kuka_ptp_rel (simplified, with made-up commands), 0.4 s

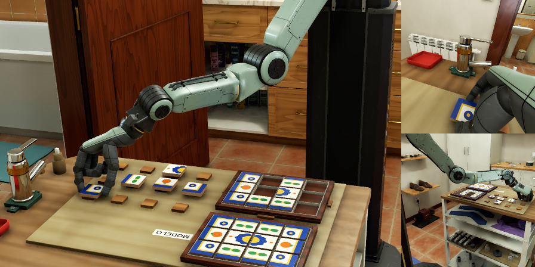R joints 35 34 58 -20 -49 70, 700 -471 31, 47 -1 -88, 3 -100 2, 29, tips 20 23 149, 19 89 150, 8 53 89, -13 48 79. Torso joints 651. Camera 1950 375 790, -84 -37 -39, -38 92 -5

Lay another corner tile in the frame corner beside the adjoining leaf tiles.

PTP_REL {A1 0.01, A2 -0.15, A3 2.44, A4 0.65, A5 -2.15, A6 -1.03}
GRIP(12.4)
SET_thumb({thumb_x 1.1, thumb_y 6.5, thumb_z -1.3})
SET_index({index_x 1.1, index_y -4.4, index_z -1.1})
SET_middle({middle_x 0.0, middle_y -0.7, middle_z -5.4})
SET_ring({ring_x 0.0, ring_y -0.4, ring_z -4.0})
